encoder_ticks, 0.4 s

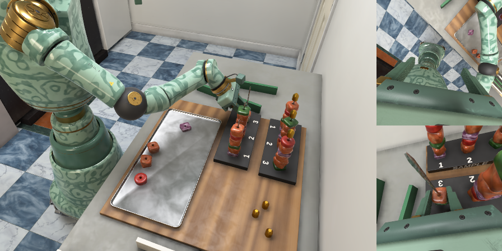R joints 54 26 -54 73 34 -81 -90, 673 -275 881, 65 -28 -71, -41 -91 -1, 34. L joints 132 1 -87 88 164 -115 127, 342 -67 1237, 0 0 -100, 0 -100 0, 110. Torso joints 346. Base. Camera 340 -984 1539, 12 71 -69, 98 -17 0
2666,2349,1435,2880,2434,1126,1020,34,3552,2062,1053,3051,3913,740,3495,110,346,0,0,2048

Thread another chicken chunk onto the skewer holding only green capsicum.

2667,2347,1434,2874,2438,1128,1015,44,3551,2062,1053,3050,3913,740,3494,110,346,0,0,2048
